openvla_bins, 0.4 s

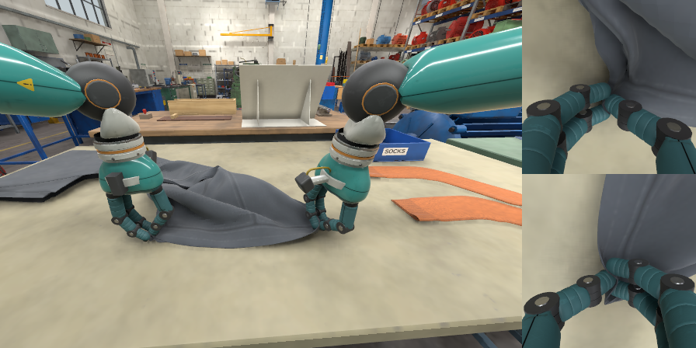R 119 96 358, -7 82 57, -43 -54 72, 0, tips 0 -2 141, 12 6 144, -12 6 144. L -207 103 351, 0 89 45, 100 -2 4, 0, tips 0 5 144, 12 -7 146, -12 -5 147. Base. Head -4 27. Camera 270, 0 -89 -45

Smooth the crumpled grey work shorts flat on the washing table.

128 128 128 128 128 128 0 128 128 128 128 128 128 128 128 128 128 127 128 128 128 128 0 128 128 128 128 128 128 128 128 128 128 128 128 128 128
